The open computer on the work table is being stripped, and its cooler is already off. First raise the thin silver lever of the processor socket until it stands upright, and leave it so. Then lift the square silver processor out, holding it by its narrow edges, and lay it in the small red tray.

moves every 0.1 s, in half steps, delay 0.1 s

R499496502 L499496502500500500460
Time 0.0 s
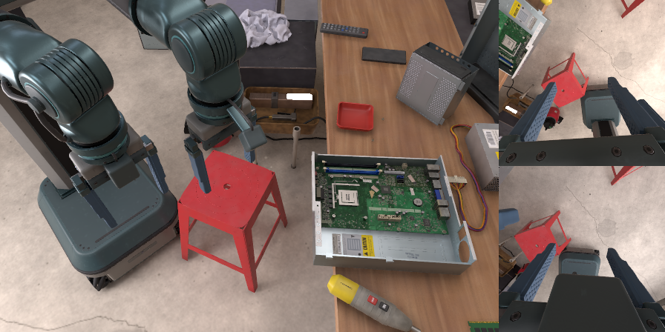C553 R449621326500600500423500436080e429558341 L484621339500600500423500436080e468558360

L506496506500498500460
L519496515498494499460
L536496525497488501500
L555496537497482501460
L570496547497478501460
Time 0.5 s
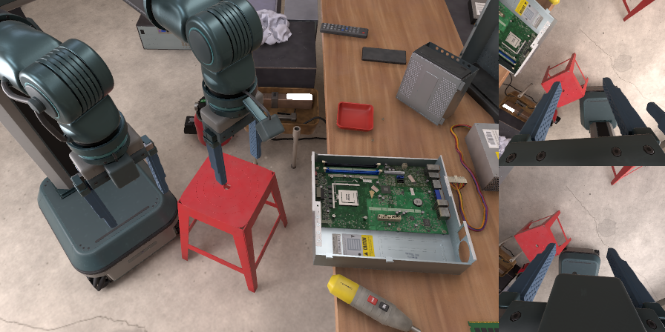C553 R449621326500600500423500436080e429558341 L490621343500600499427499431057e472558363

L576496551496476499463
L580496554496476499500
L581496555496476499500
R497496501 L582496553496474499500
L581496552498474499500
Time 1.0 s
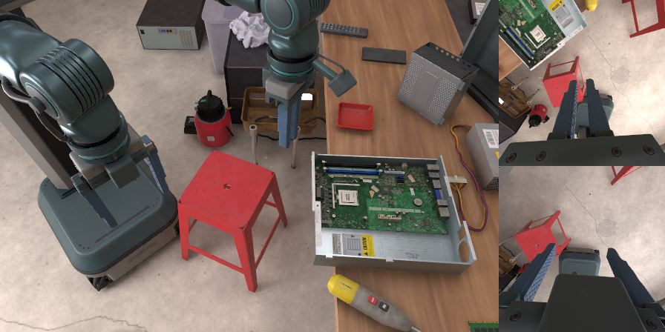C553 R449621326500600500423500436080e429558341 L512621357500600495445496417013e491558376

L581496552498474499500
L581494555496476499500
L581494555496476499500
L581494555496474499500
L581494552496474499500
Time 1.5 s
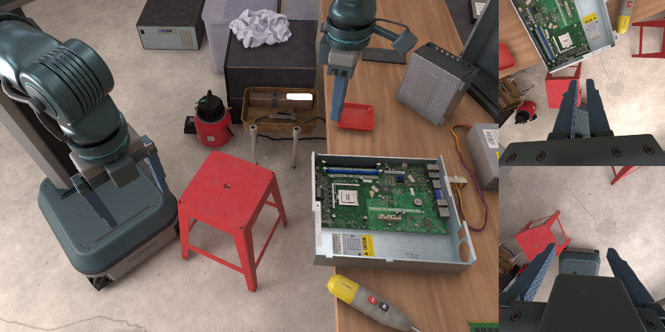C553 R449621326500600500423500436080e429558341 L535621371502600492466493406013e510558389

L581494552496474499500
L573494549498476499500
L565494544498480499500
L548494532498486499500
L530494523498490499500
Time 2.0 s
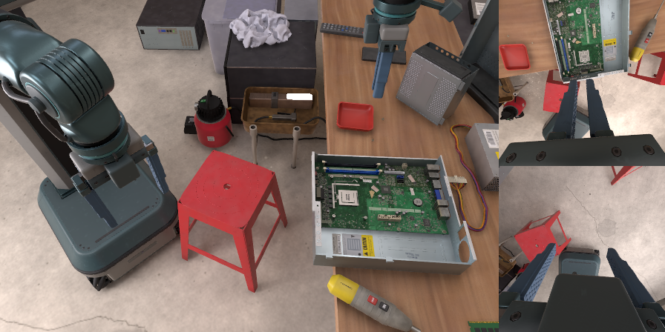C553 R449621326500600500423500436080e429558341 L555621384504599489487490401013e529558402

L514494512
L504494505500498500500
hold
hold
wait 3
R497500501 L496500499
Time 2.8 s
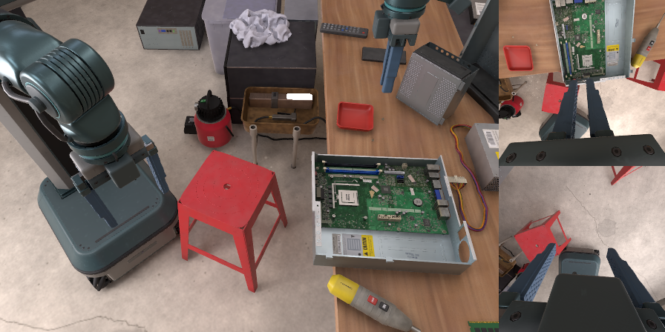C553 R449621326500600500423500436080e429558341 L559621386504599489490490401013e533558405

R497508501e501512498 L496508499e499512497
R497518501e501522498 L497518501e501522498
R497526501e501530498 L499526502e501530498
R497534501e501538498 L499534502e501538498
R497542501e501542498 L497540501e501542498
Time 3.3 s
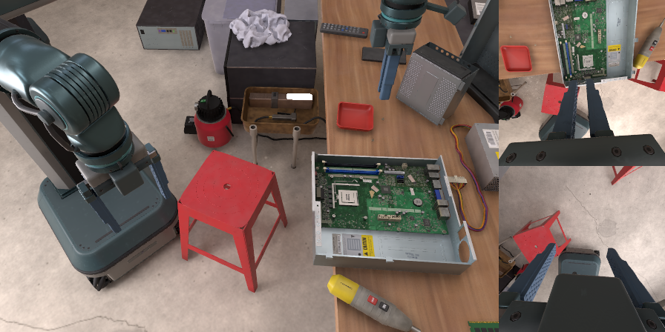C553 R449626326500600500423500436080e429562341 L559626386504599489490490401013e533562405

R497548501e501544498 L497546501e502544497
R497552501e501544498 L497552501e502544497
R497552501e501544498 L497550501e502544497
R497552501e501544498 L497552501e501544498
R497554501e501544498 L497552501e501544498
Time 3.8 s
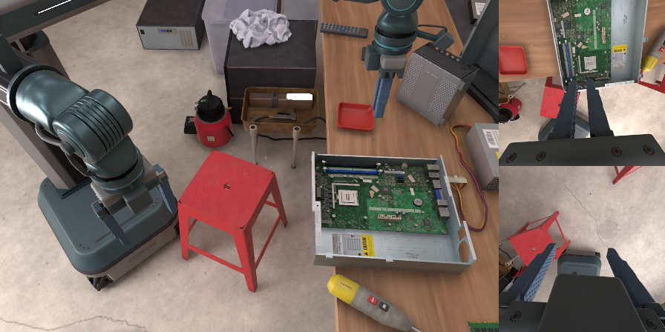C553 R449639326500600500423500436080e429574341 L559638386504599490490490401013e533574404

R497554501e501544498 L497552501e501544498
R497552501e501544498 L497552501e501544498
R497552501e501544498 L497552501e501544498
R497552501e501544498 L497552501e501544498
R497554501e501544498 L497552501e501544498
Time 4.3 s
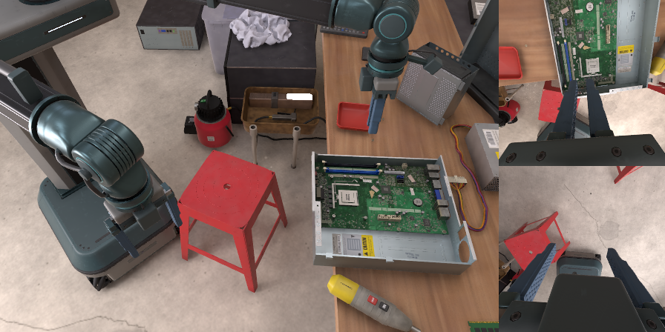C553 R449651326500600500423500436080e429587341 L559651386504599490490490401013e533587404

R498554499e501544498 L498552499e501544498
R500554500e501544498 L498552499e501544498
R499554502e501544498 L497552501e501544498
R497552501e500544500 L497550501e500544500
R497552501e500544500 L497550501e500544500
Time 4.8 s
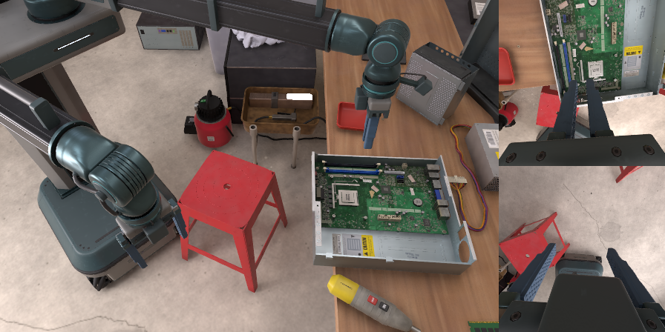C553 R449664326500600500423500436080e429599341 L558663386504599490490490401013e533599404

R497554501e501544498 L497552501e501544498
R497552501e500544500 L497550501e501544498
R497552501e501544498 L497550501e501544498
R497554501e501544498 L497552501e501544498
R497552501e501544498 L499550502e501544498
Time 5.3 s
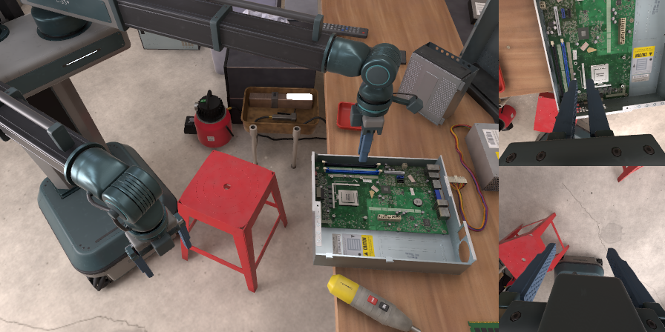C553 R449676326500600500423500436080e429612341 L558676386504599490490490401013e533612404

R497554501e501544498 L499552502e501544498
R498552499e501544498 L497550501e501544498
R500550500e501544498 L498548499e501544498
R499544502e501544498 L498544499e500544500
R497536501e500540500 L497534501e499540502
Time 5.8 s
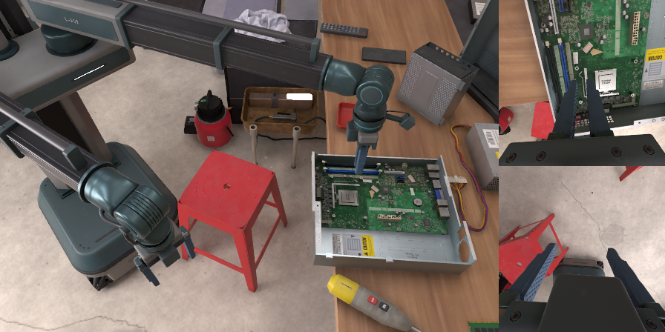C553 R449689326500600500423500436080e429624341 L559688386504599490490490401013e533624404

R497522501e500528500 L497522501e499528502
R497510501e501514498 L499508502e500514500
hold
hold
hold
L499494497
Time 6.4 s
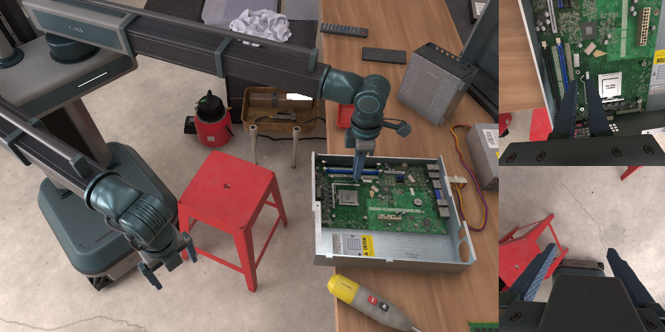C553 R449694326500600500423500436080e429631341 L559693386504599489490490401013e533631405

hold
L499494494
hold
hold
hold
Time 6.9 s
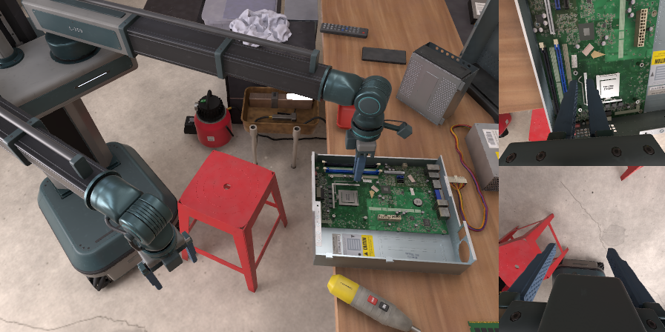C553 R449694326500600500423500436080e429631341 L559693385504599489490490401013e533631404

hold
L500496500
R498498499 L500498500
R498502499 L497500501
R499502502 L497502501
R499502502 L497502501
R497504501 L497502501
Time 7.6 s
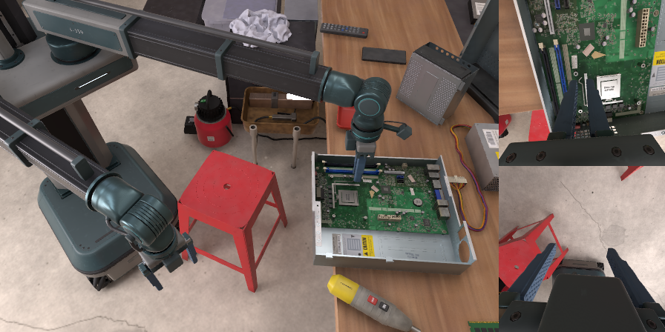C553 R449695326500600500423500436080e429632341 L559695385504599489490490401013e533632404

R497504501 L497504501
R497506501 L500504500
R499506502 L500504500
R498506499 L497504501
R498506499 L497504501
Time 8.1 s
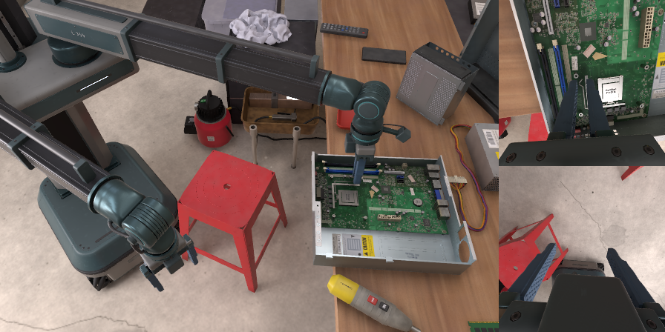C553 R449697326500600500423500436080e429634341 L559697385504599489490490401013e533634404

R497506501 L497504501
R499504502 L497504501
R499504502 L497502501
R497502501 L500500500
R497500501 L500500500
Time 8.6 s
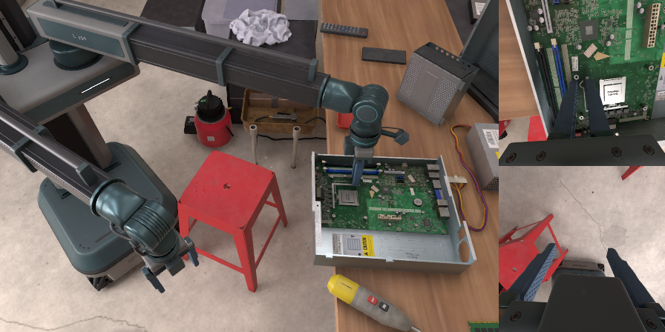C553 R449700326500600500423500436080e429636341 L559699385504599489490490401013e533636404

R498500499 L497498501
L497498501
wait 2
L497494501500500500497
L497494501500500500497
hold
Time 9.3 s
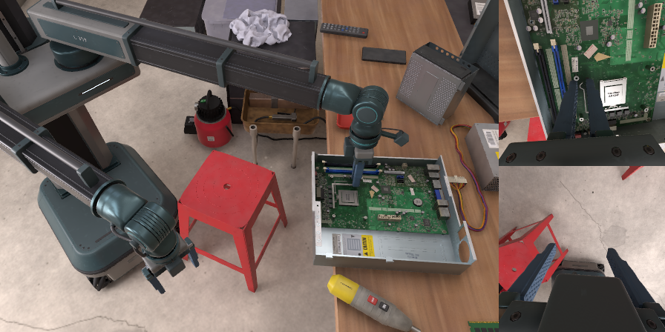C553 R449700326500600500423500436080e429637341 L559700385504599489490490401013e533637404

L499494502500500500497
hold
hold
hold
L498494499499500497497
hold
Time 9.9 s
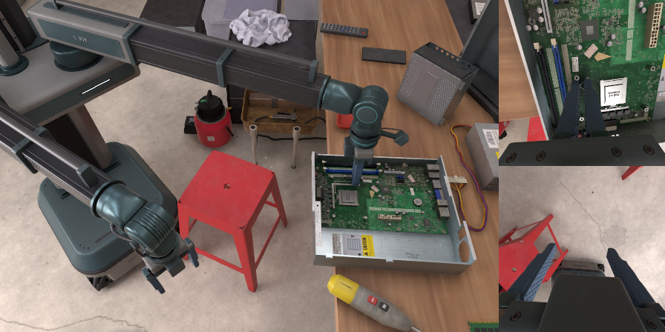C553 R449700326500600500423500436080e429637341 L559700385504599489490490401007e533637404

hold
L498496499500502500500
hold
L500494500501502496500
L500492500499502487500
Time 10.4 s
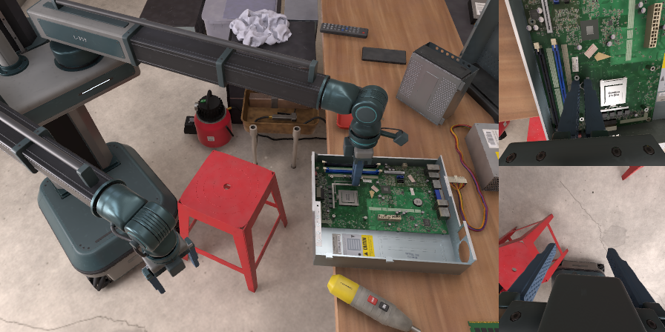C553 R449700326500600500423500436080e429637341 L559700385504599489490489401006e533637404

L500490500499502480500
L498488499497502476500
L498484499498502474500
L497482501498502474500
L496482499498502477500
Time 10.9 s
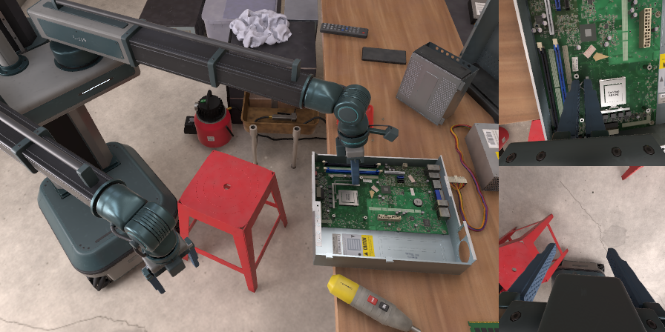C553 R449700326500600500423500436080e429637341 L559698385521597487488490401006e523637405

L496480499498502477500
L493478500498502477500
L490476501496502478500
L486474500497500479500
L482476502499500480500
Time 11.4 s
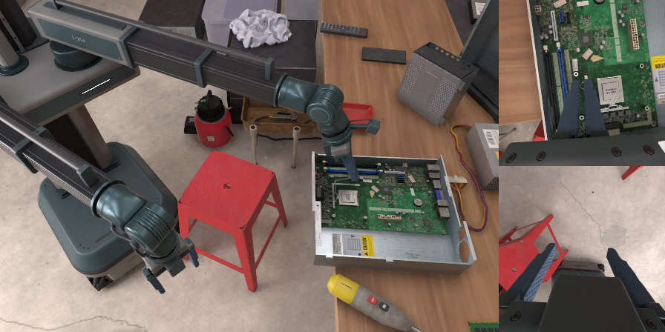C553 R449700326500600500423500436080e429637341 L558694386542590485486491402006e509637407

L477478502498502484500
L474480502497502486500
L472482503498500489500
L469486503500500493500
L469490503501500496500
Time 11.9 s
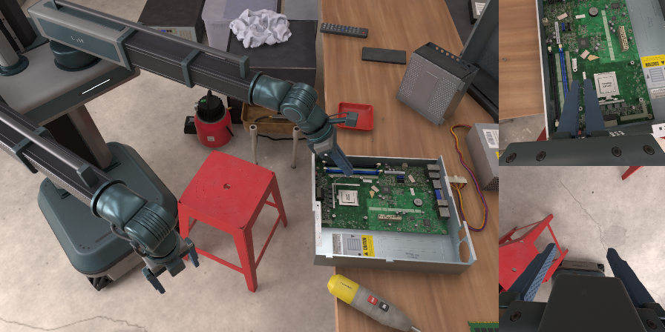C553 R449700326500600500423500436080e429637341 L553689386556582484484491402007e496637409

L469494503
L472498503499500502500
L474500502
L482502502
hold
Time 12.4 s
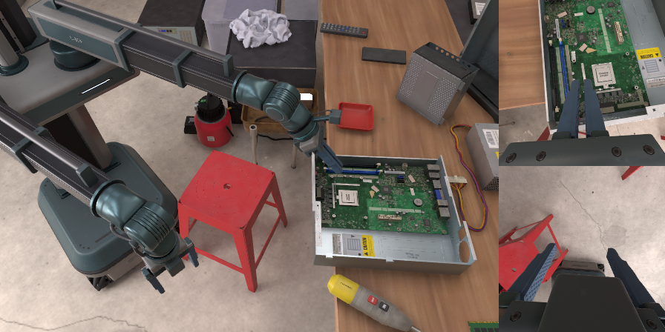C553 R449700326500600500423500436080e429637340 L547687387559579484483492402007e488637410

hold
L499496502500500500500
hold
hold
hold
L497496501499500502540
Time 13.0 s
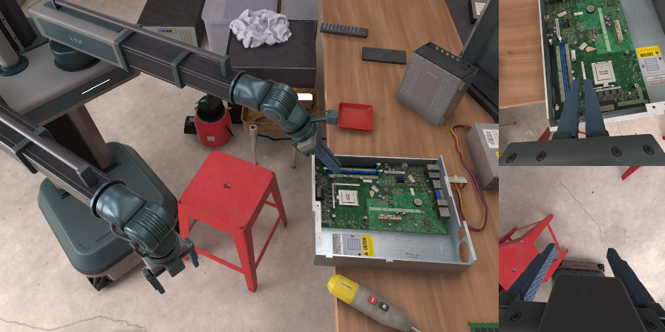C553 R449700326500600500423500436080e429637340 L546687387560579484483493402006e487637410

L497496501499500502540
L497496501499500502540
L497496501497500501540
L500496500497500501538
hold
hold
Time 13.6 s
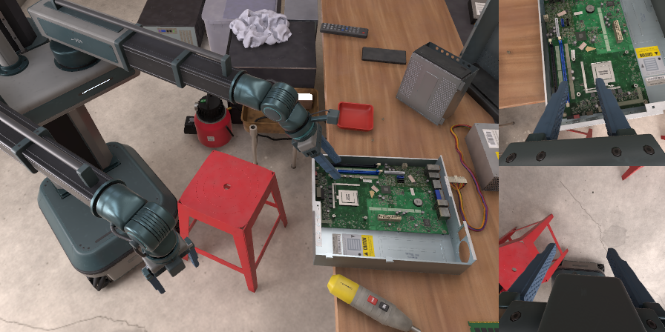C553 R449700326500600500423500436080e429637341 L546687387559579483483492402046e487637411

L497496501
hold
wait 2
L506496499500498500500
L513496495
L521498487502498501500
